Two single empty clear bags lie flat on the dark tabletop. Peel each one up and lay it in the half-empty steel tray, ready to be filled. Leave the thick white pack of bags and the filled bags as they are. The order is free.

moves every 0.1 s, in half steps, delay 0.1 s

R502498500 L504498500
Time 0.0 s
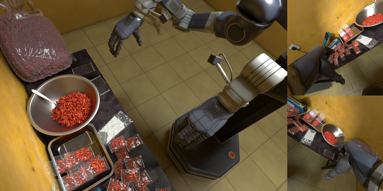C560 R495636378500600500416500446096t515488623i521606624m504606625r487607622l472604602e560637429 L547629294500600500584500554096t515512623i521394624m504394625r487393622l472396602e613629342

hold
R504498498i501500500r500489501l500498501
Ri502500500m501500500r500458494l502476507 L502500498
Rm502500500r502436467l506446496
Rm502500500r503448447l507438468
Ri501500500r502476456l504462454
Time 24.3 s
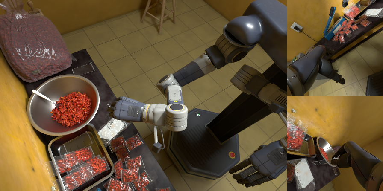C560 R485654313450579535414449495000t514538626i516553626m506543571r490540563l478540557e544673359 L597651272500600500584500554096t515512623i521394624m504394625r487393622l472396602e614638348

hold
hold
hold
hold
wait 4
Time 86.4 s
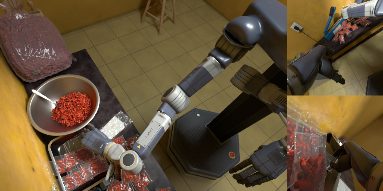C560 R458685298457580542422444527011t515528624i515565626m506544574r490541566l478539560e547660335 L597651272500600500584500554096t515512623i521394624m504394625r487393622l472396602e614638348

R526464506
R528464506
R528462504
R526466504500500500500
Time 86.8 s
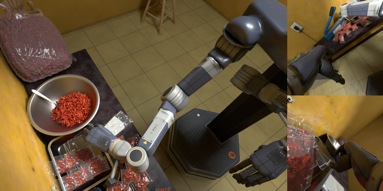C560 R465676299457580541422444527011t515528624i515565626m506544574r490541566l478539560e547664338 L597651272500600500584500554096t515512623i521394624m504394625r487393622l472396602e614638348

R522470504
R516478504
hold
R504498500
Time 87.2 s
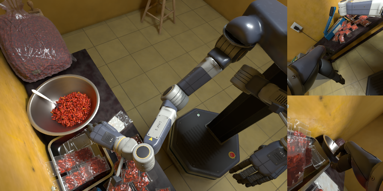C560 R467673300457580541422444527011t515528624i515565626m506544574r490541566l478539560e547665339 L597651272500600500584500554096t515512623i521394624m504394625r487393622l472396602e614638348

hold
hold
hold
R510490506500496502500t500494501i500507500
R518482514498490502500t500485501i500515500
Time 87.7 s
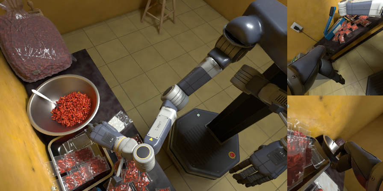C560 R468672300456580541422443527013t515527624i515566626m506544574r490541566l478539560e547666340 L597651272500600500584500554096t515512623i521394624m504394625r487393622l472396602e614638348

R532472524498484504500t500482500i500518500
R544462534498478506500
R552454540498474506500
R556448542498470508500
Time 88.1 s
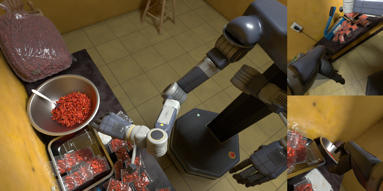C560 R477663308446579530421440512039t515510624i515584626m506544574r490541566l478539560e551676351 L597651272500600500584500554096t515512623i521394624m504394625r487393622l472396602e614638348

R556448544498470508500e522538560
R554450542498472508500e520530552
R548456536498476506500
R538464528498480504500
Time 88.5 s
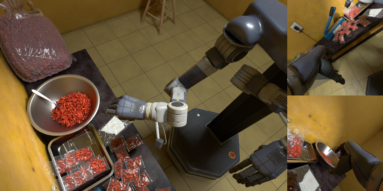C560 R488653316437576516423436497040t515509624i515584626m506544574r490541566l478539560e556684363 L597651272500600500584500554096t515512623i521394624m504394625r487393622l472396602e614638348

R526476518498488504500
R514488510500494502500
R506494504
hold
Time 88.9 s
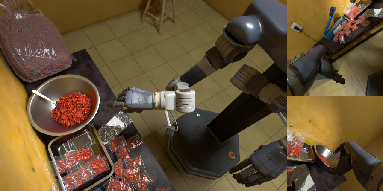C560 R490650318435575513424436494040t515509624i515584626m506544574r490541566l478539560e558685365 L597651272500600500584500554096t515512623i521394624m504394625r487393622l472396602e614638348

hold
hold
hold
hold
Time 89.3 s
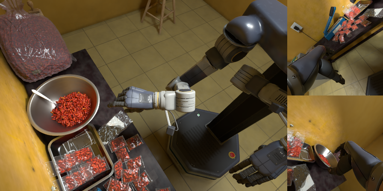C560 R490650318435575513424436494040t515509624i515584626m506544574r490541566l478539560e558685365 L597651272500600500584500554096t515512623i521394624m504394625r487393622l472396602e614638348

hold
hold
hold
hold
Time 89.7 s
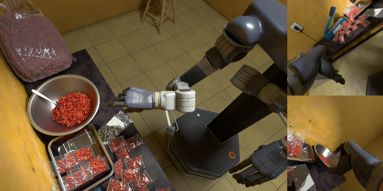C560 R490650318435575513424436494040t515509624i515584626m506544574r490541566l478539560e558685365 L597651272500600500584500554096t515512623i521394624m504394625r487393622l472396602e614638348

done
